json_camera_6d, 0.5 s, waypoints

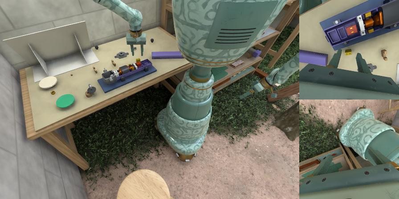R 641 -30 1006, -44 49 75, -77 23 -60, 110. L -76 -291 946, 1 64 77, -100 0 2, 46. Base. Camera 1408, -1 -64 -77
{"right": {"position": [0.641, -0.030, 1.006], "rotation": [0.468, 0.839, -0.278, -0.768, 0.230, -0.598], "gripper": 0.110}, "left": {"position": [-0.076, -0.291, 0.946], "rotation": [-0.015, 0.771, -0.636, -1.000, -0.005, 0.018], "gripper": 0.046}, "base": [0.000, 0.000, 0.000]}

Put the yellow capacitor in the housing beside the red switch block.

{"right": {"position": [0.641, -0.030, 1.006], "rotation": [0.468, 0.839, -0.278, -0.768, 0.230, -0.598], "gripper": 0.110}, "left": {"position": [-0.079, -0.299, 0.979], "rotation": [0.382, 0.710, -0.592, -0.924, 0.298, -0.238], "gripper": 0.046}, "base": [0.000, 0.000, 0.000]}
